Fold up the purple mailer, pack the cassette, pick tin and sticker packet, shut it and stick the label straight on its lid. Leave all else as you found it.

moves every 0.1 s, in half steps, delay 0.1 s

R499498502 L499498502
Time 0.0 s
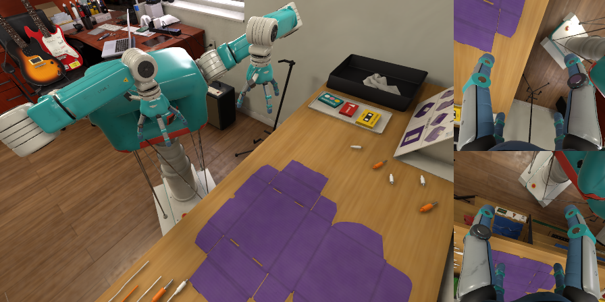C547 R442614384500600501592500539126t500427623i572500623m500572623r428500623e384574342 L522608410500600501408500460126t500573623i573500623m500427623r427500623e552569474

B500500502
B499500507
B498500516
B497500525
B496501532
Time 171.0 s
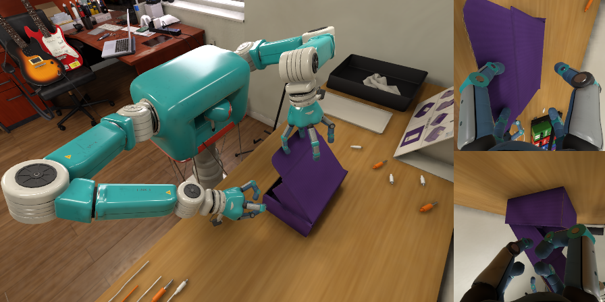C547 R517641327588544519511443582006t500500623i519500591m500519591r481500591e405583307 L550608354525594477597476508100t500557623i556500623m500443623r443500623e569574429

R543528544491440487500
R533518535494462492500
hold
R498496506501498498500
Li501500500
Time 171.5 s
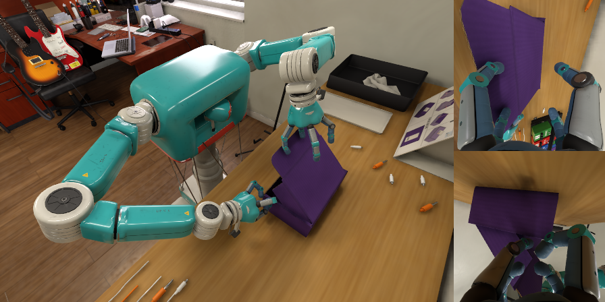C547 R523645334579539547477448583006t500500623i519500591m500519591r481500591e413596303 L550608354525594477597476508100t500557623i557500623m500443623r443500623e569574429

hold
hold
R506498514500502500500
R513500525
R517502528
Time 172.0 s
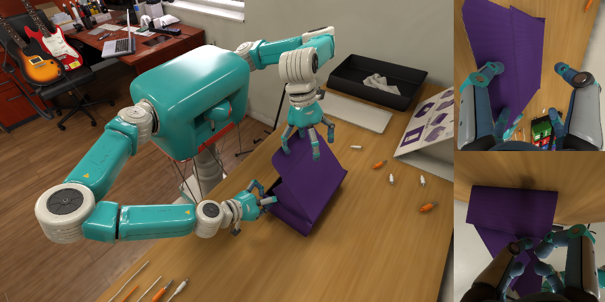C547 R524646336580539546478448582006t500500623i519500591m500519591r481500591e414597303 L550608353525594477597476508100t500557623i557500623m500443623r443500623e569574429

R514504521 L497500503
R509510513 L483520516501502502500
R502516507 L468540528505502506500
R499516504t500498501 L470544529
L479538521i499500500
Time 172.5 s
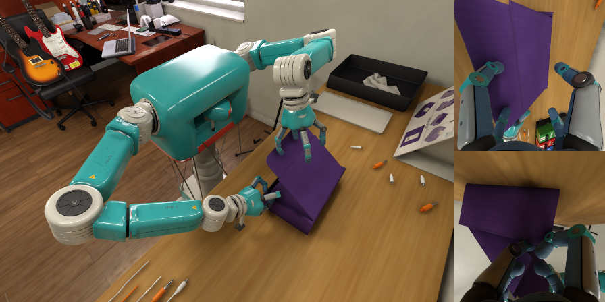C547 R527647339580539546477449583001t500505620i519500591m500519591r481500591e418598303 L546614357523595479597478507099t500557623i557500623m500444624r443500623e570576429

L486540512500502500500i501500500
Rt500493504 L492548506i501500500m500498499
R499512504t500492505 L501550498
Rt500491506 L506548494i503500500
Rt500490506 L512542489m500500501
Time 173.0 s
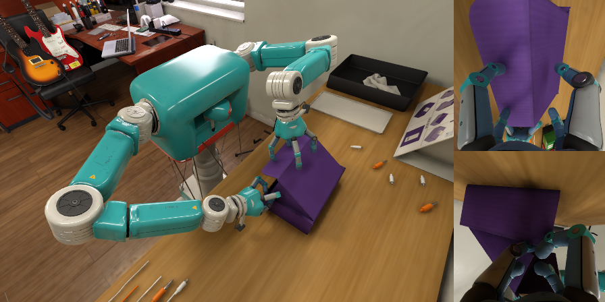C547 R527647339580539546477449583001t500505620i519500591m500519591r481500591e418598303 L544624359523595479597478506101t500557623i555500623m500443623r443500623e573581430

Rt500489506 L517538484m500500501
L523532480i501500501
Rt500489506 L527526475m500501500
Rt500488506 L531520474
L530510476499500502500i495500502
